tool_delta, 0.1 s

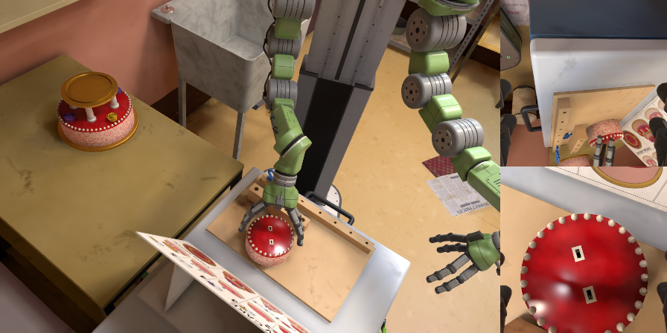R 147 913 531, -10 87 -49, -98 0 21, 126, tips 19 -79 144, 18 80 143, -18 79 143, -18 -80 143. L 567 875 443, -58 81 6, -43 -25 -87, 126, tips 19 74 146, 18 -74 146, -18 -74 146, -18 74 146. Base. Camera 990, 7 77 64, 100 -10 0

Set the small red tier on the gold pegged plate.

R488500521500500500500t500503501i500494502m500494502r500506502 L500500500t500500500i500500500m500501500r500499500 B500500500
